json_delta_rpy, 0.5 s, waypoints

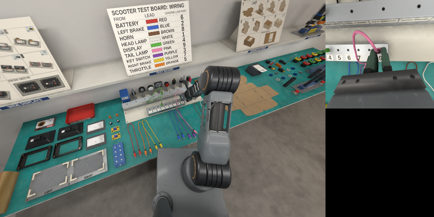R 595 3 883, 46 25 -85, 48 -88 0, 12. Base. Head 0 55. Camera 12 166 1559, 57 0 -82, 0 -100 0

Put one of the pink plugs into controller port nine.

{"arm": {"position": {"x": -1.3, "y": -1.0, "z": -15.3}, "rotation": {"roll": -0.5, "pitch": 0.0, "yaw": -0.1}, "grip": 0.00}, "base": {"forward": 0.1, "left": 0.0, "turn_left": 0.0}, "head": {"pan": -0.1, "tilt": -0.1}}
